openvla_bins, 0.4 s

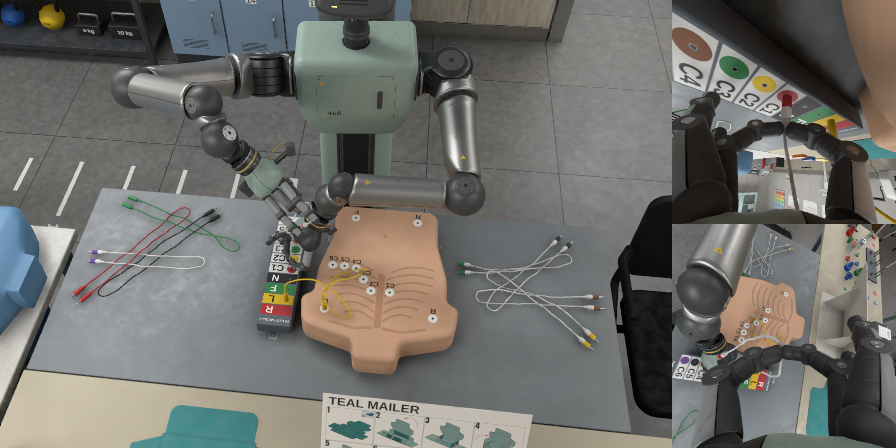R -74 -38 1453, 69 56 46, 13 52 -84, 0, tips 0 -10 130, 23 77 145, 0 4 132, -23 78 145. L -125 102 1785, -47 70 54, 47 71 -52, 1, tips 0 11 129, 23 -77 145, 0 -7 131, -23 -78 145. Base. Camera 1571, -2 -59 -81

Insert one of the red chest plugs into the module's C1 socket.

128 128 128 128 128 128 0 128 128 128 128 128 128 128 128 128 128 128 128 128 128 128 128 128 128 17 128 151 144 128 111 117 128 95 155 128 112 118 128 128 128
